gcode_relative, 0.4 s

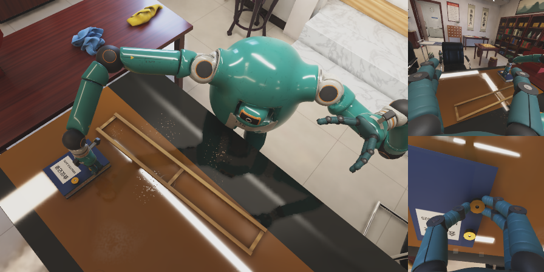R 399 -617 819, -1 -1 -100, 36 93 -1, 17, tips 0 -17 145, 12 18 146, -12 16 146. L 390 172 1281, 58 -81 -7, -81 -58 6, 126, tips 0 75 145, 12 -74 147, -12 -74 147. Base. Camera 808 -193 1904, -51 1 -86, -14 99 9

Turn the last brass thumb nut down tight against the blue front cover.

T1 G91 G1 X-2.7 Y0.5 Z-0.1 A-0.2 B-0.8 C-47.9 S2.2
